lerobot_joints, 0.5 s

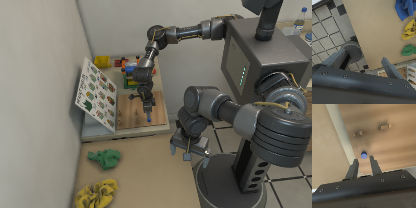R joints 83 15 -108 84 -70 -5 -21, 532 -134 58, 0 0 -100, 0 -100 0, 33. L joints 137 49 -130 132 -69 20 -136, 401 340 313, 1 0 -100, 84 -54 1, 110. Torso joints 844. Base. Camera 526 805 1059, -3 -71 -70, -99 10 -6
{"right_j1.pos": 82.9, "right_j2.pos": 15.3, "right_j3.pos": -107.7, "right_j4.pos": 84.5, "right_j5.pos": -69.9, "right_j6.pos": -5.1, "right_j7.pos": -20.5, "right_grip.pos": 30, "left_j1.pos": 136.8, "left_j2.pos": 49.2, "left_j3.pos": -130.1, "left_j4.pos": 132.2, "left_j5.pos": -69.1, "left_j6.pos": 19.6, "left_j7.pos": -136.4, "left_grip.pos": 100, "t1.pos": 844.2, "forward.pos": 0.0, "left.pos": 0.0, "turn_left.pos": 0.0}

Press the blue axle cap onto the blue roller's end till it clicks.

{"right_j1.pos": 80.2, "right_j2.pos": 14.7, "right_j3.pos": -108.8, "right_j4.pos": 81.7, "right_j5.pos": -67.6, "right_j6.pos": -6.5, "right_j7.pos": -22.6, "right_grip.pos": 30, "left_j1.pos": 136.8, "left_j2.pos": 49.2, "left_j3.pos": -130.1, "left_j4.pos": 132.2, "left_j5.pos": -69.1, "left_j6.pos": 19.6, "left_j7.pos": -136.4, "left_grip.pos": 100, "t1.pos": 844.1, "forward.pos": 0.0, "left.pos": 0.0, "turn_left.pos": 0.0}
